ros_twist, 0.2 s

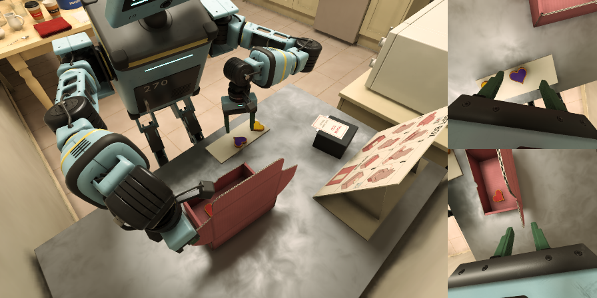R 683 -200 1029, -3 23 -97, 100 8 -2, 36. L 394 130 909, 14 -5 -99, -39 -92 -1, 75. Base. Camera 913 -232 1555, -55 31 -77, 52 85 -3

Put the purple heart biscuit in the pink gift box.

right_twist: {linear: {x: 0.000, y: 0.000, z: 0.000}, angular: {x: 0.00, y: 0.00, z: 0.00}}
right_gripper: {position: 0.036}
left_twist: {linear: {x: -0.055, y: 0.069, z: -0.109}, angular: {x: -0.01, y: -0.01, z: -0.15}}
left_gripper: {position: 0.075}
cmd_vel: {linear: {x: 0.000, y: 0.000}, angular: {z: 0.00}}
